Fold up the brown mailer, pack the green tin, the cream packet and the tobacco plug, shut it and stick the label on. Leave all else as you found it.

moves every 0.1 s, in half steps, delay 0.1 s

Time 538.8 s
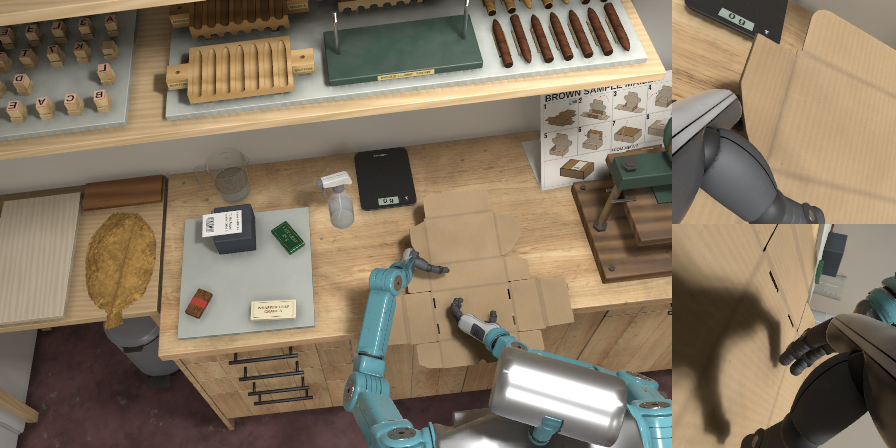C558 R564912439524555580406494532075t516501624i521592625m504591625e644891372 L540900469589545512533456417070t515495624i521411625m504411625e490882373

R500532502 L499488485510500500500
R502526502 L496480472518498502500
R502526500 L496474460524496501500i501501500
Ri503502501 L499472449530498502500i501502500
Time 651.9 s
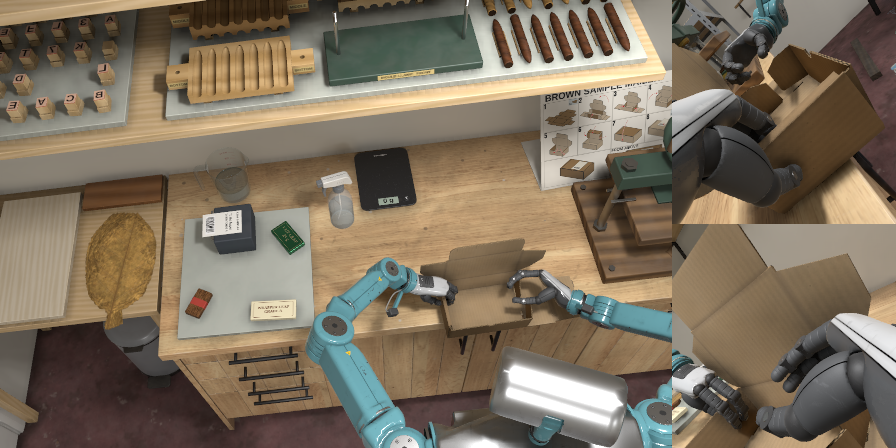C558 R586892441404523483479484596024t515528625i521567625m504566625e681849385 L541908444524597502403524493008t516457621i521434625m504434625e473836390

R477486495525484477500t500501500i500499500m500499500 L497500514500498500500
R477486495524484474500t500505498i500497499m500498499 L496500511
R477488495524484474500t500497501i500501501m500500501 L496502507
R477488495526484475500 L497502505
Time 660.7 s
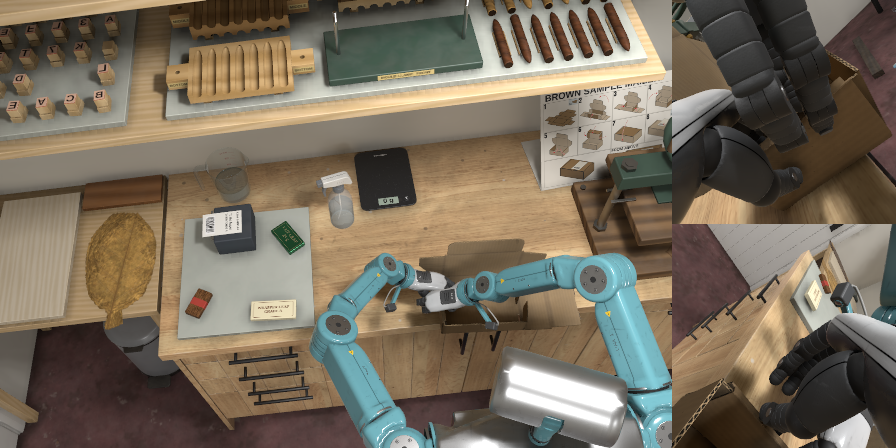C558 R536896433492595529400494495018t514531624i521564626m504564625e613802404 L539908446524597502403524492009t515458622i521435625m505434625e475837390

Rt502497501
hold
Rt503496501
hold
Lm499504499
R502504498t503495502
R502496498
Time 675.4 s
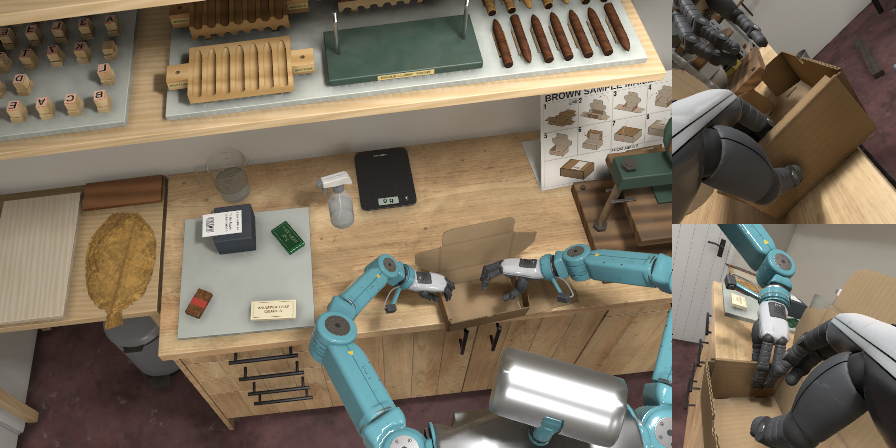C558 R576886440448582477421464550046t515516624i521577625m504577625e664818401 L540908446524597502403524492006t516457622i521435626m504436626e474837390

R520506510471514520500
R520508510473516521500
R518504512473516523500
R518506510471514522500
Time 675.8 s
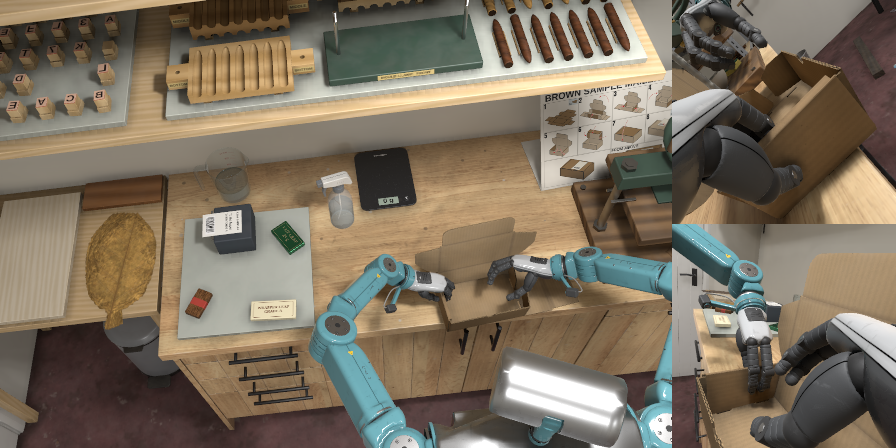C558 R579886442435569469431464563046t515516624i521577625m504577625e669826399 L540908446524597502403524492006t516457622i521435626m504436625e474837390

R518506510473514521500
R520508510473516521500
R520508510473516521500
R518508510473514521500
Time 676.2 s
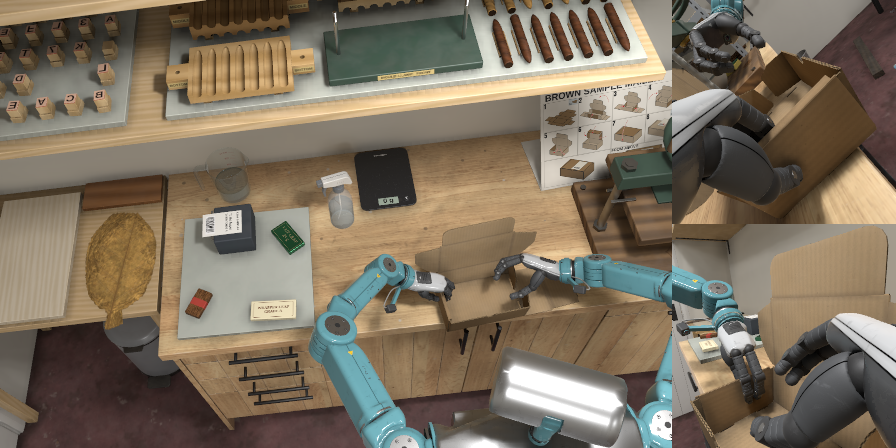C558 R582887444422551464444469577046t515516624i521577625m504577625e671833398 L540908446524597502403524492006t516457622i521435626m504436625e474837390

R516506510471514522500
R518506510471514522500
R519508508473514521500
R517508508473516521500
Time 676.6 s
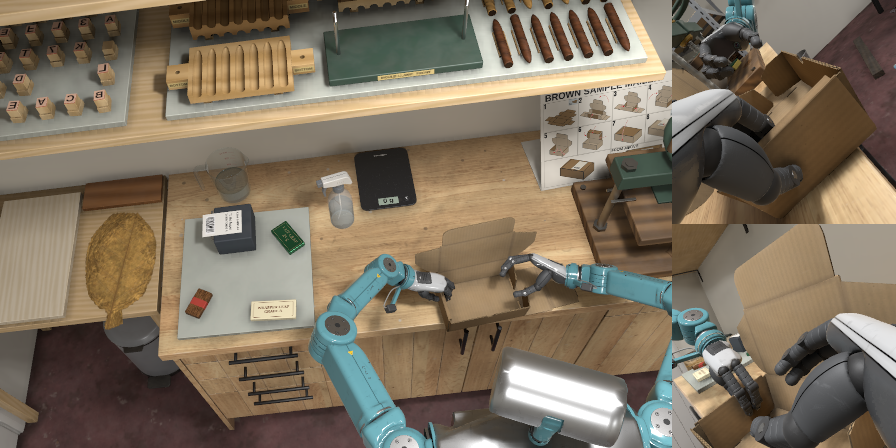C558 R586888446411528465459479589046t515516624i521577625m504577625e672839396 L540908446524597502403524492006t516457622i521435626m504436625e474837390

R517510508473514521500
R517516508478512518500
R515518507485508511500
R510520502493504505500
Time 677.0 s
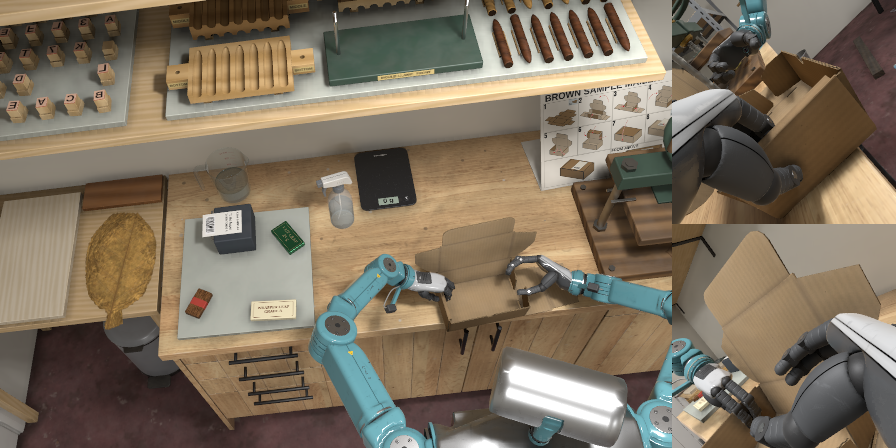C558 R590890448405511470469489594046t515516624i521577625m504577625e673845394 L540908446524597502403524492006t516457622i521435626m504436625e474837390

R506516501
R502508500
hold
hold
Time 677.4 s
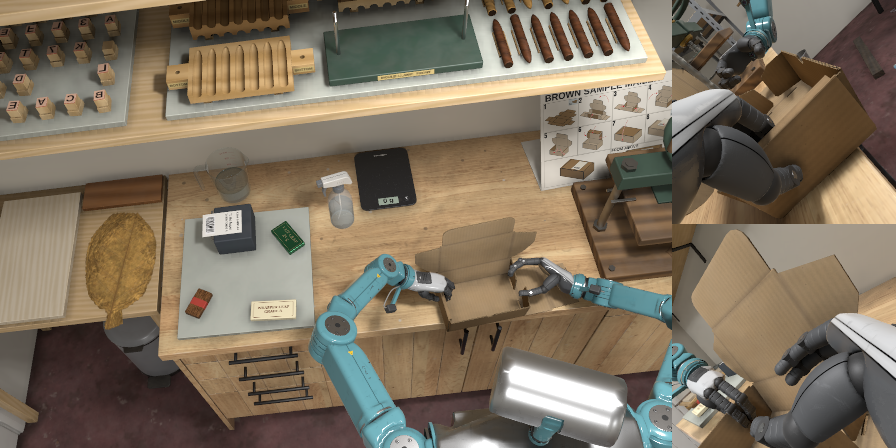C558 R590892448405511470469490595046t515516624i521577625m504577625e672846394 L540908446524597502403524492006t516457622i521435626m504436625e474837390

hold
R499508506500496500500e480502506
R496514507500492500500e469506512
R497520505500492500500
R500524502500494500500
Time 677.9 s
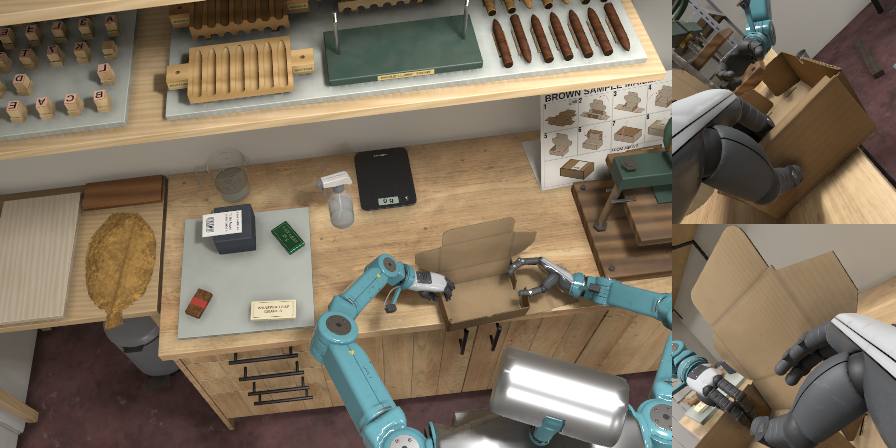C558 R590893448406511467466490593046t515516624i521577625m504577625e668847396 L540908446524597502403524492006t516457622i521435626m504436625e475837390

R502520500
R502516500 Lt501494498m501502500
R500514500
R498512500 Lt501495499i500504499
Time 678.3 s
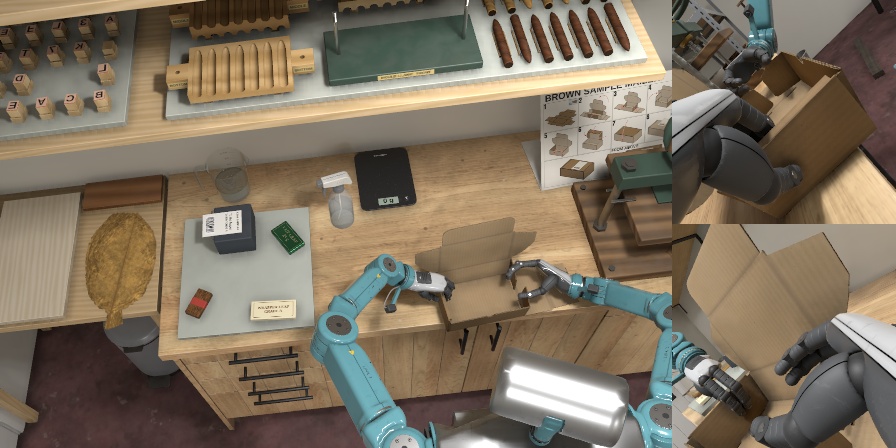C558 R590898448407510465464490593046t515516624i521577625m504577625e665850396 L540908446524597502403524492006t516457622i521435626m504436626e475837390

R500512500500502500500 L502504500t500498500i500502500m500501500
R500512500t499502500i500498500m499498500 L504504501t500501500i500499500m499499500
R500512500498504500500t498504500 L506504501t500501500i500499500
R498512500498504500500t498512498i500493499m499496499 L506506501t501501499m500499499
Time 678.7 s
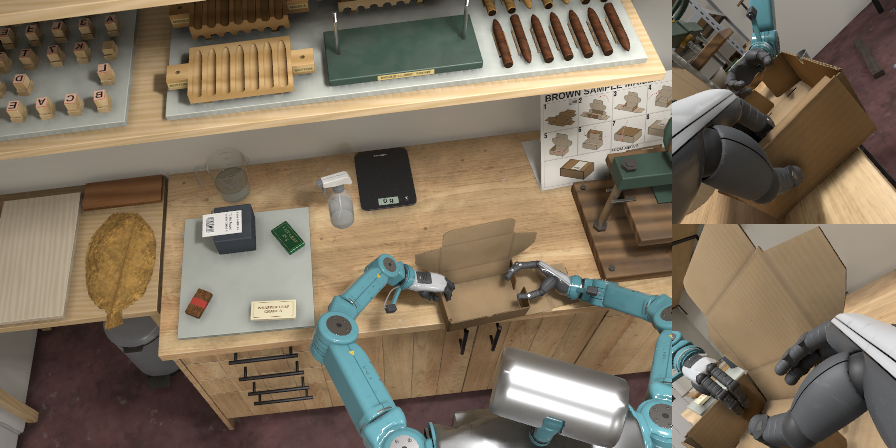C558 R590899449406510466465489593042t518518624i521576625m505575625e665851396 L540908446524597502403524492010t515459623i521433626m504435626e475837390

R500512500498506500500t499521496i500487498m499493498 Lm500499499
R500512500500506500500t500525494i500484497m499491498
R500510500500508500500t500518495i500487498m499492499
R500510500498508500500t499508498m499495500 L502502500t500498499
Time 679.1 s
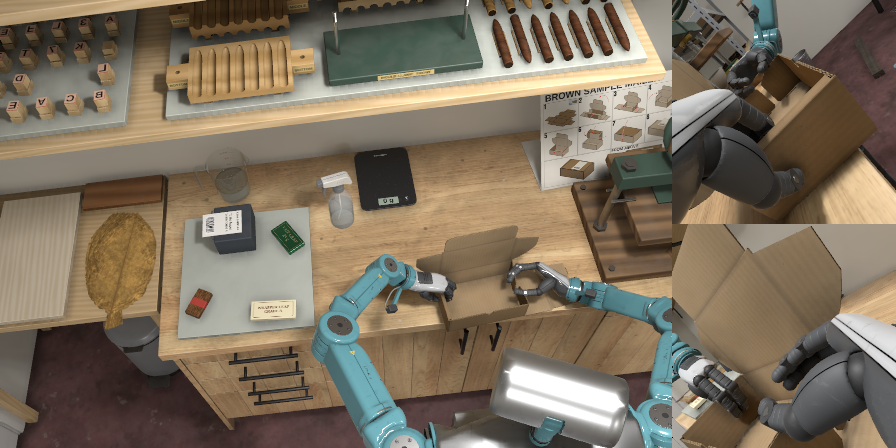C558 R589899448405510469468488594009t518540620i521561623m505566623e666852395 L540909446524597502403524492012t516460622i521433626m504434625e476837390

R500510500498506500500t498498502i500499501m499499501 Li500501499
R500510498498506500500t498492504i500503502m499501501 Lt501497499
Rt498490504i500505502m499502501
Rt498490503i500506502m499503501 Lt500507502
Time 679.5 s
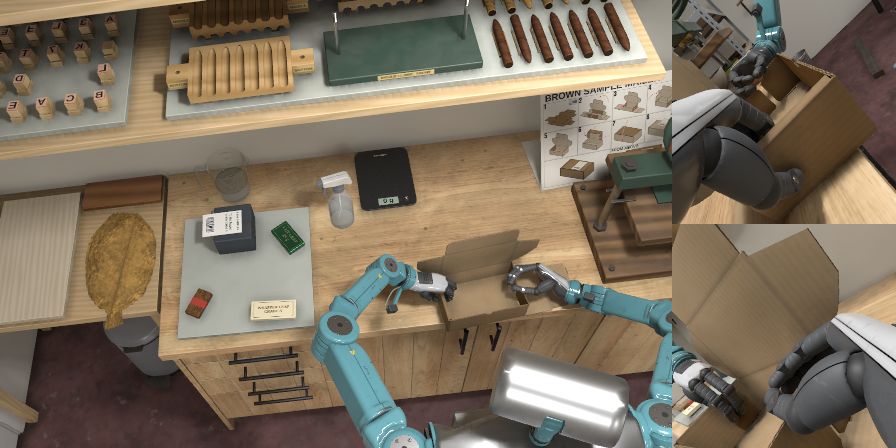C558 R589899449404510474473487595007t518540621i521560624m505564624e668852394 L540909446524597502403524492012t515460622i521433626m504434625e476837390

Rt498491502i500505501 Lt500504501i500504499m501502499
Rt497491501i500504500 Lt500499500i500507499m501503499
Rm499503500 Lt501494498i500508498m500503499
Rt496493501i500502500
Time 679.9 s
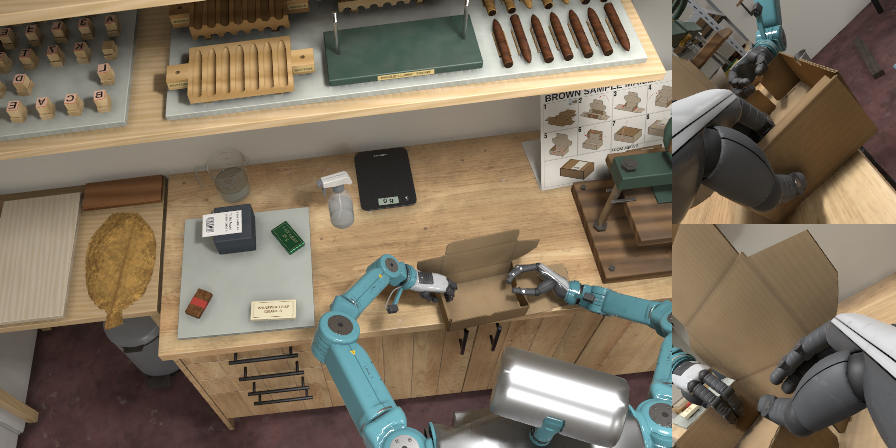C558 R589899449404510474473487595017t519534623i521566625m505565625e668852394 L541909446524597502403524492013t516463623i521435625m504436625e476837390

Lt500496499m500502500
Rt496494501m499502501 Li500503500m500501500
Ri500501500 Lt500498500i500502500
R502514498500500500500t495494501 Lt500499500
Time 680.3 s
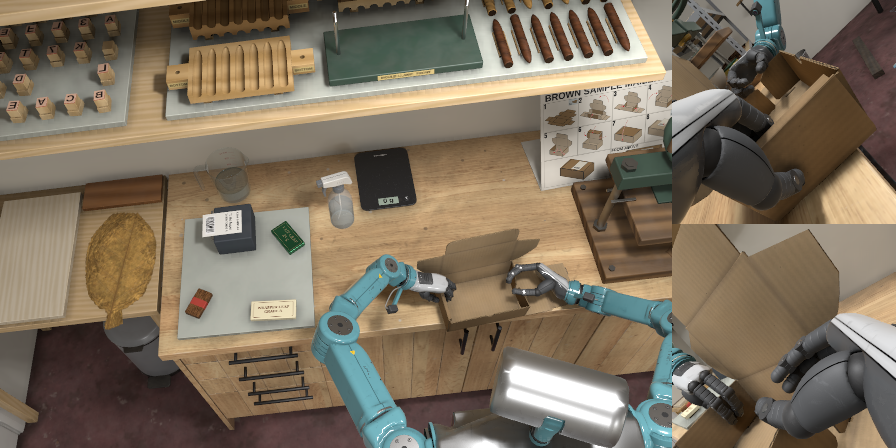C558 R589899449404510474473488595020t520532623i521567625m505567625e668852394 L540909446524597502403524492008t516461622i521438625m504438624e476837390

R502516498504500501500 Lt500500501
R502518498506500501500 Lt500501501i500501500
R502520498506500501500 Lt500502501i501500500
R502520498504500501500 Lm500499501
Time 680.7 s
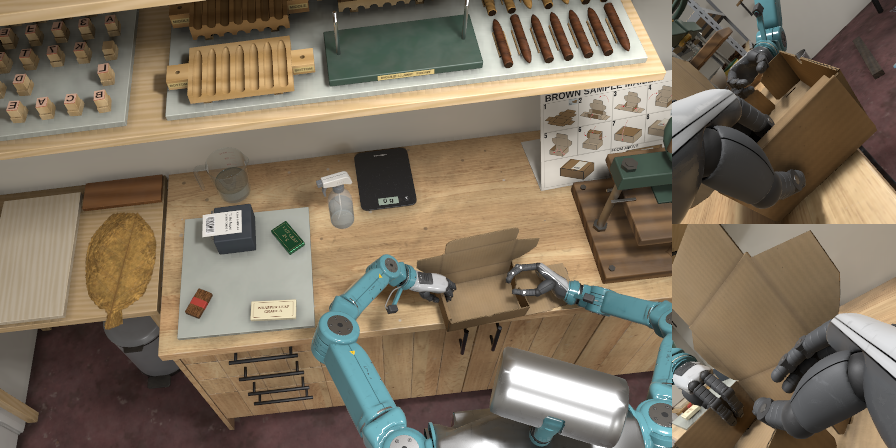C558 R589899449404510474473484595021t522531624i521568625m505567625e667854394 L540909446524597502403524492010t515462624i521437625m504438624e476837390

R502522498504500501500 Lt500502500
Li499501500
Lt500502500i499501500
Lt500505501m500501500
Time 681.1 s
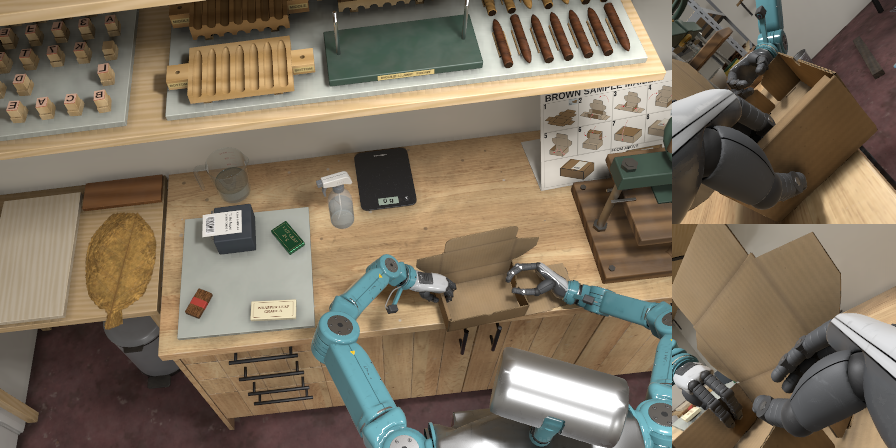C558 R589900449404510475473480594020t523532623i521568625m505567625e666855394 L540909446524597502403524492013t515464624i521436626m504436625e476837390

Li500502500
Li500503500
hold
R500502502500500500500 Li500503499
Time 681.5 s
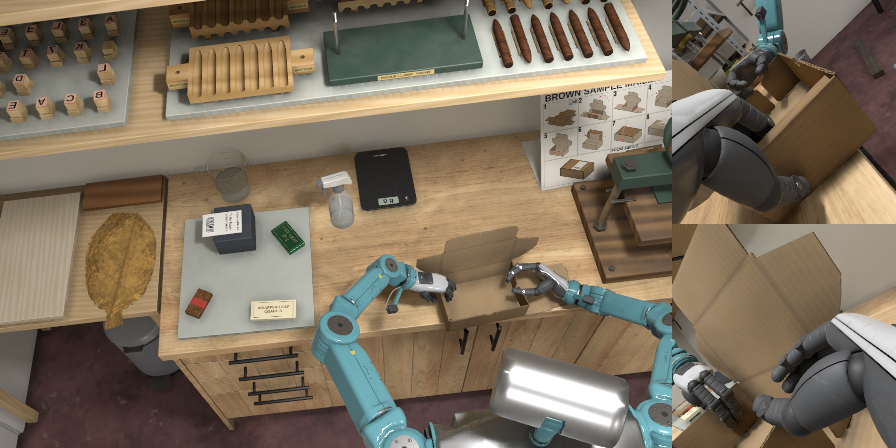C558 R589900449404510475473480594020t523532623i521568625m505567625e666855394 L541909446524597502403524492017t515469625i521436626m504437625e476837390

Li500503499
hold
Rm500501500 Li500503499
hold
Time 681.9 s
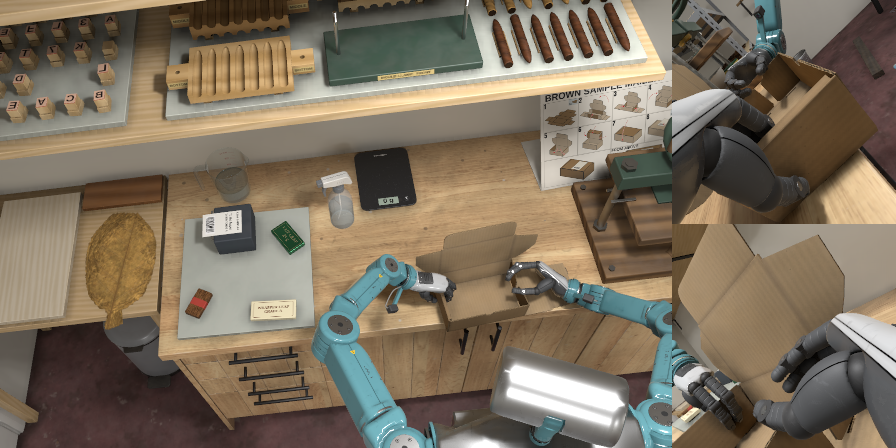C558 R589899450404510475473480594023t520529624i521568625m504568625e666854394 L541909446524597502403524492017t515469625i521437626m504437625e476837390

hold
R504520493498500500500 L500502502
R506530489
R504530489498500498500
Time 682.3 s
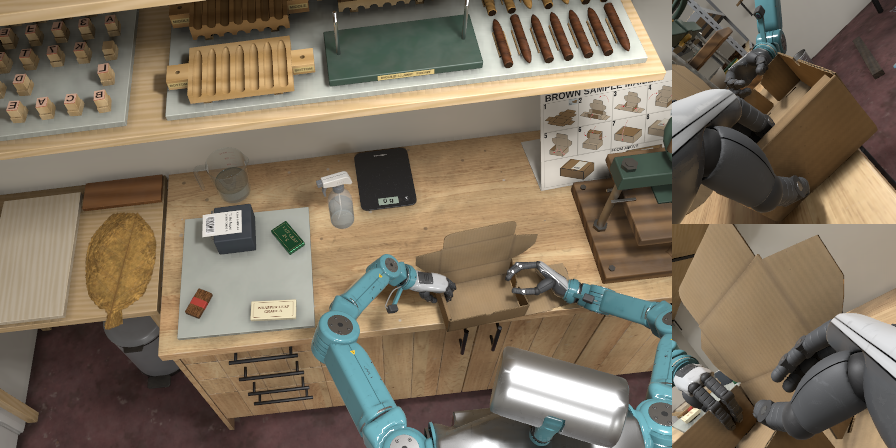C558 R589899450404509475473480594022t521531624i521568625m505568625e666855394 L541909446524597502403524492016t515469625i521437625m504437625e476837390

hold
hold
hold
R504526493494502499500
R504526491
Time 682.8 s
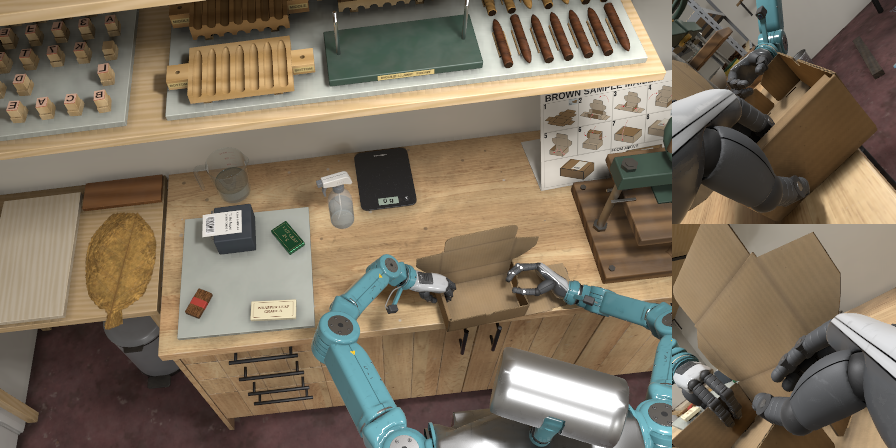C558 R589900449404510475473480594019t524534623i521568625m505568625e666855394 L541909446524597502403524492016t515469625i521437625m504437625e476837390

R504526491494500499500
R504526491493500496500
hold
Lt500496500i500501500m500503500
